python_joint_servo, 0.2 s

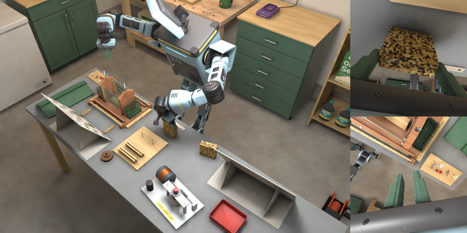R joints 135 73 -89 116 -75 106 2, 402 -374 317, 0 0 -100, 69 -73 0, 17. L joints 123 35 -118 101 -73 75 54, 441 187 97, -26 3 -96, -10 -99 0, 98. Torso joints 432. Base. Camera 1317 1075 1440, -50 -48 -72, -67 74 -3
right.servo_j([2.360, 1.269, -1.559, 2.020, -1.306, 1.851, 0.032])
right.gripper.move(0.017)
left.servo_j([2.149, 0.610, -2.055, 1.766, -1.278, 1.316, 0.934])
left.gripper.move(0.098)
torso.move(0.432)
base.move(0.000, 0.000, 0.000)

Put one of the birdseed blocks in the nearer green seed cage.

right.servo_j([2.360, 1.271, -1.559, 2.021, -1.306, 1.851, 0.032])
left.servo_j([2.178, 0.621, -2.039, 1.783, -1.257, 1.344, 0.944])
left.gripper.move(0.087)
